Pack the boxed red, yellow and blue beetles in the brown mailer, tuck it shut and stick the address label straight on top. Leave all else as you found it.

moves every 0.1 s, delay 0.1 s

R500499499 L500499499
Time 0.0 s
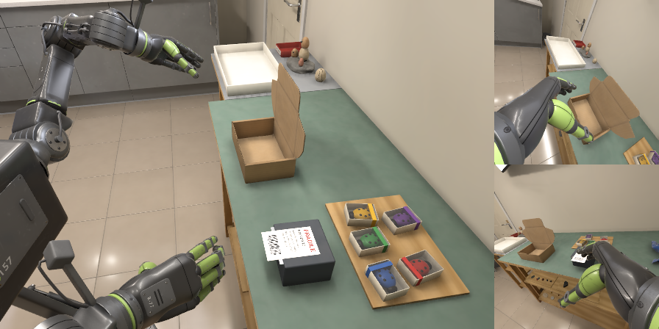C540 R471616327495561579595478523096t515488623i521606624m504606625r487607622l472604602e415638233 L465586448580560496505486401096t515512623i521394624m504394625r487393622l472396602e374577472

R500497499 L499497499
R499493499e500493500 L499492499e500493500
R499486500e499486500 L499485500e500486501
R500480499e499480500 L500479500e500480501
R500476499e501477500 L500475499e500477499
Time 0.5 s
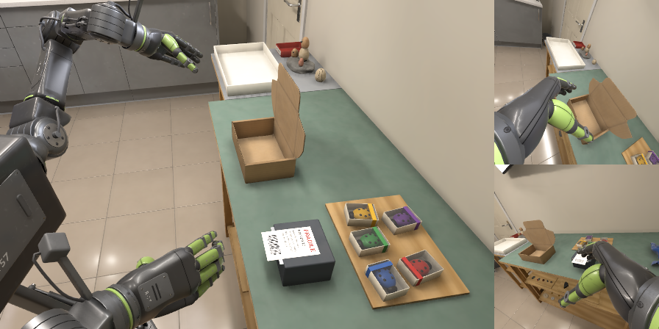C540 R471609327495561579595478523096t515488623i521606624m504606625r487607622l472604602e415633233 L465579448580561496505486401096t515512623i521394624m504394625r487393622l472396602e374571472

R500472499e503476500 L500472499e499476498
R499476499e502478500 L499476499e499478499
R499479500e500480500 L499479499e500480500
R499480500e499480500 L499480499e500480501
R500477499e500479500 L499477499e500478500
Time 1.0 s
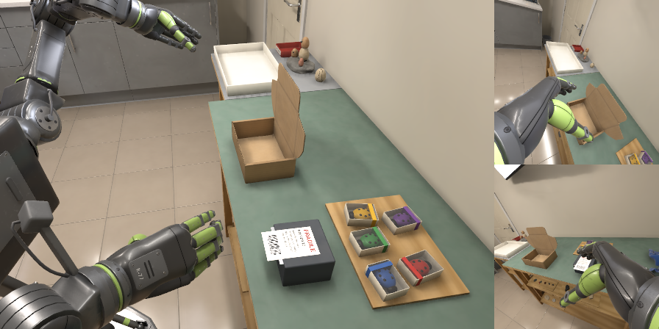C540 R471598327495561579595478523096t515488623i521606624m504606625r487607622l472604602e416621233 L465568448579561496505486401096t515512623i521394624m504394625r487393622l472396602e373559471

R500477499e500478500 L500477499e500478500
R499479499e500479500 L499479499e500479500
R499479499e499479500 L499479499e500480500
R499479499e500480500 L499479500e500480500
R499479500e500480500 L499479500e500480500
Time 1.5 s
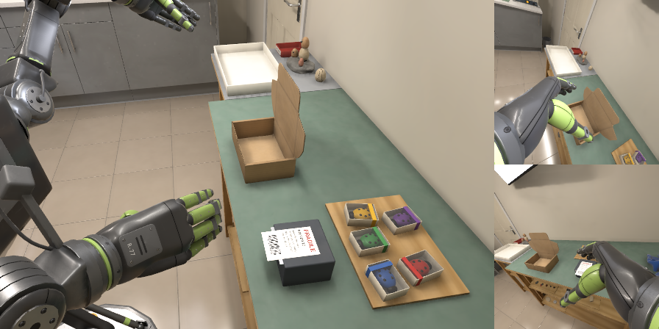C540 R471586327495561579595478523096t515488623i521606624m504606625r487607622l472604602e416609233 L465557448579561496505486401096t515512623i521394624m504394625r487393622l472396602e373548471

R499480500e499480500 L499479499e500480500
R499483499e498482499 L499482499e501482501
R499488499e497486499 L499488499e501487502
hold
hold
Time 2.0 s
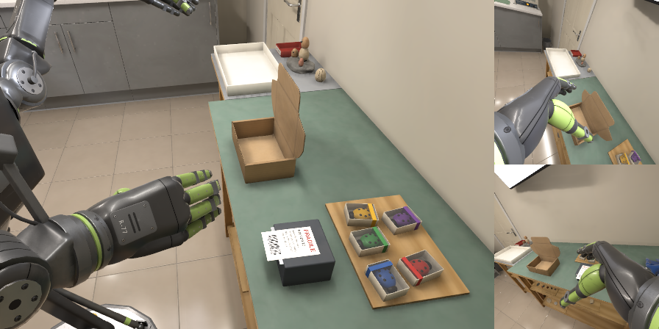C540 R471579327495561579595478523096t515488623i521606624m504606625r487607622l472604602e415601233 L465550448579561496505486401096t515512623i521394624m504394625r487393622l472396602e374540472

L498498500
hold
hold
hold
Lr500503501
Li501500500m501500500r500525500l501510505
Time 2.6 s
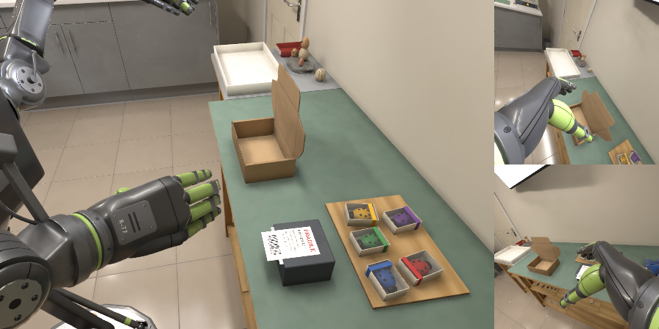C540 R471579327495561579595478523096t515488623i521606624m504606625r487607622l472604602e415602233 L465550448579561496505486401096t515512623i521394624m504394625r487394622l472396602e373540472

Li502500500m502500500r501555484l504540505
Li502500500r502557458l507561483
Lr502535448l506549456
Lr501511468l503521457
hold
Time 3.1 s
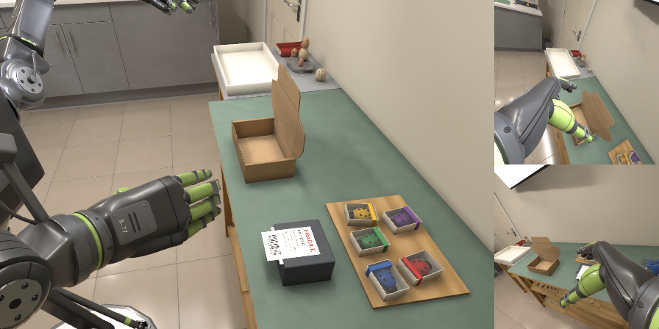C540 R471579327495561579595478523096t515488623i521606624m504606625r487607622l472604602e415602233 L465550448579561496505486401096t515512623i523395624m506394625r490460571l479462568e373540471

Lr501500498l500499492
Lr501500498l500499497 B501500499
Lr500500498l500500498 B508502496
L499499499r500500497 B521504489
B534506482
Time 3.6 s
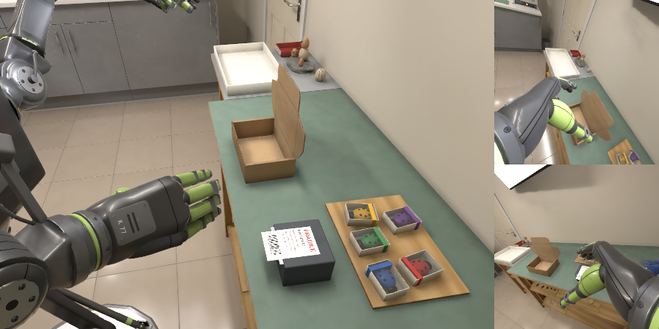C540 R472579326497561579595478521096t515488623i521606624m504606625r487607622l472604602e417602233 L468549447580560495504486401096t515512623i523394624m506394625r490460568l478461560e379540472

B543507476
B549508473
R502500499 B550508473
B546508476
B537506480
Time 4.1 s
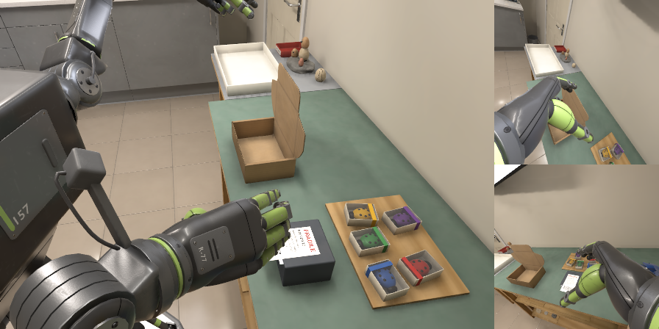C540 R498580317503561579597479512096t515488623i521606624m504606625r487607622l472604602e431602230 L506550438578561487495486401096t515512623i523394624m506394625r490460567l478461560e416540471

B525504486
B512502493
hold
hold
hold
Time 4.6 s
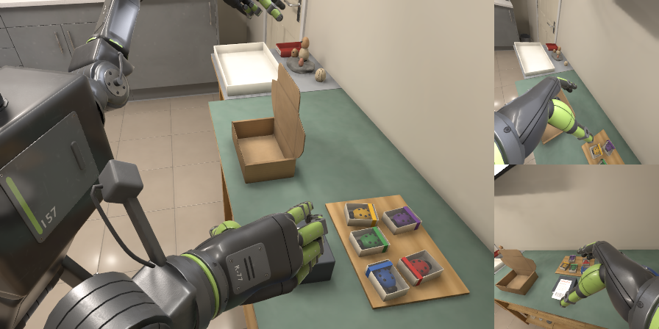C540 R502579314506561579597478510096t515488623i521606624m504606625r487607622l472604602e435601228 L512549435578560485492486401096t515512623i523394624m506394625r490460567l478461560e425541471

hold
hold
hold
hold
hold
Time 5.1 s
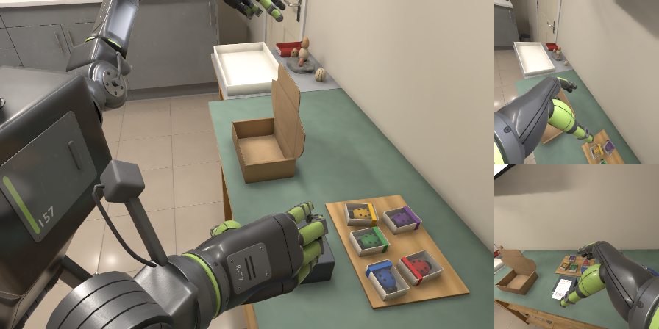C540 R503579314506561579597479510096t515488623i521606624m504606625r487607622l472604602e435602228 L514550435578561485492486401096t515512623i523394624m506394625r490460567l478461560e426540470

L498501498501502500500t500497501i500504501m500503500
L501505496503504500500t500495501i500506501m500505500
L503510494505508500500m500505500
L504515492506511500500t500496501i500503500
L506518491508513500500t500499500i501500500
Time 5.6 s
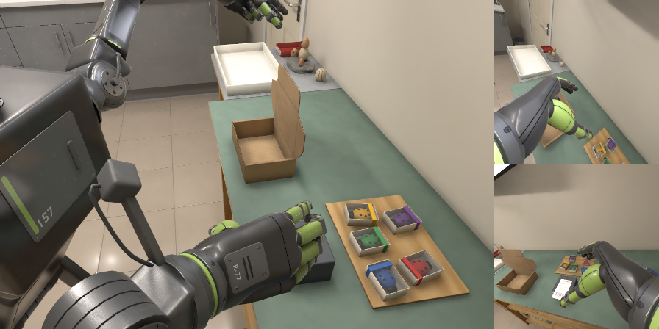C540 R503579314506561579597478510096t515488623i521606624m504606625r487607622l472604602e435602228 L515554433576562481481493402092t515507624i523401625m506399625r490460567l478461560e427545472

R499499500 L507520490510515500500
L508520489511516500500i500499500
L509520488511516500500
L510519488511515500500
L511518489511515499500
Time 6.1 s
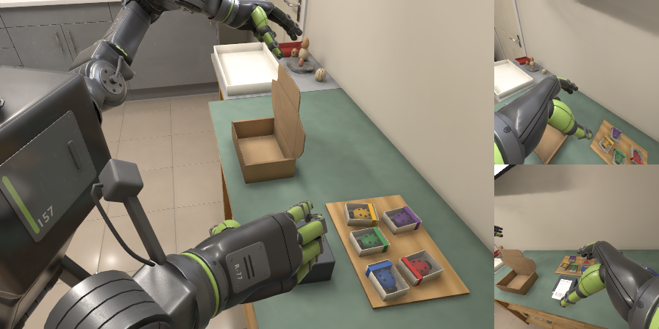C540 R503579314506561579597478510096t515488623i521606624m504606625r487607622l472604602e435602229 L520566427569567473455511411092t515507624i524400625m506399625r490460567l478461560e432558476

L512518488512515499500
L513518488512515499500
L513518488512514499500
L514517487512514499500
L514517487513514499500
